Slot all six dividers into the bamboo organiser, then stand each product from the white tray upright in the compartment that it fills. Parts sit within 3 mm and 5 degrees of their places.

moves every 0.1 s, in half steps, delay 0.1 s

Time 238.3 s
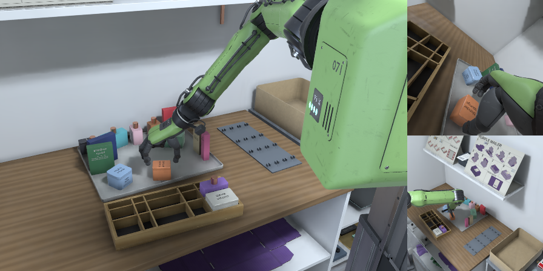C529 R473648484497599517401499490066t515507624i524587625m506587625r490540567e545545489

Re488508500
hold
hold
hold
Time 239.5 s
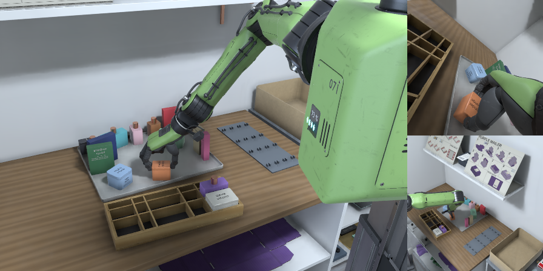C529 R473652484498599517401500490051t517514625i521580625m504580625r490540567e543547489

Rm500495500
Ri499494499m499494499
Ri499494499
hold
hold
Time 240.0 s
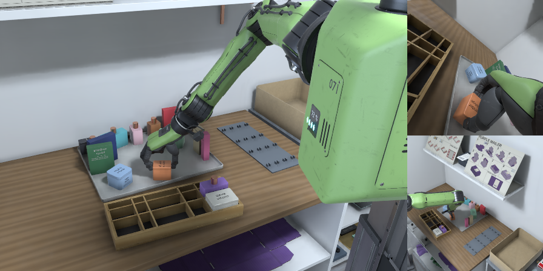C529 R473652484498599517401500490050t516512625i521578625m503577625r490540567e542547489

R500498500
R500486500e500486500
R500470500e500470500
R502454500e494454499
R502444498e488444500
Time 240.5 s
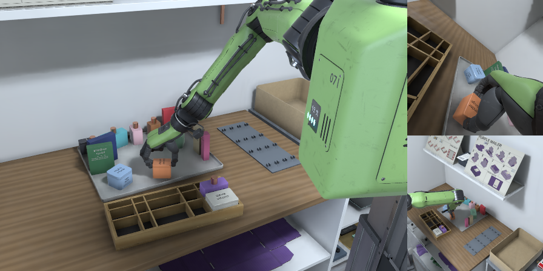C529 R472649484498599517401500490050t516512625i520578625m503577625r490540567e542544489

R502440498e488444500
R504444499e494450499
R506448501e500454500
R506448501e500456500
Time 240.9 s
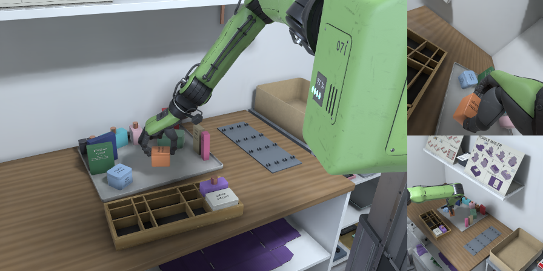C529 R472638484499598517400501490050t516512625i520578625m503577625r490540567e540533489

R504446501e498454500
R504450501500500502500e502458500
R504462501e514470499
R504480499e514486499
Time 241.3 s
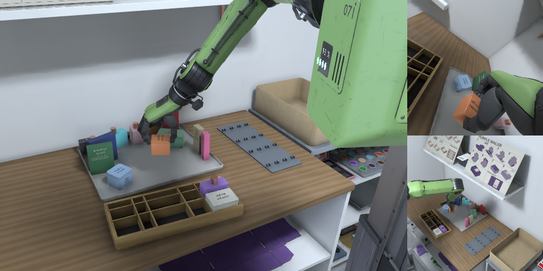C529 R472629484499598518400501490050t516512625i520578625m503577625r490540567e541523489

hold
hold
hold
hold
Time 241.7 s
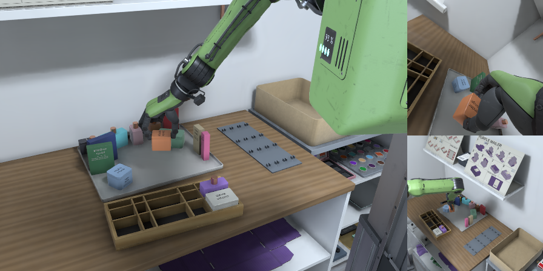C529 R473626484498598517400500490050t516512625i520578625m503577625r490540567e543521489

hold
B500500507
B500500522
B500500541
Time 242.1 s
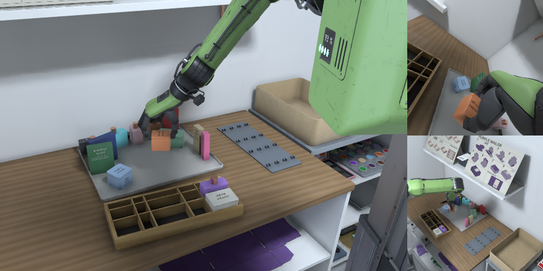C529 R472626484498598517401500490050t516512625i520578625m503577625r490540567e542521489

R497498496 B500500556
B500500564
R497498496 B500500566
B500500562
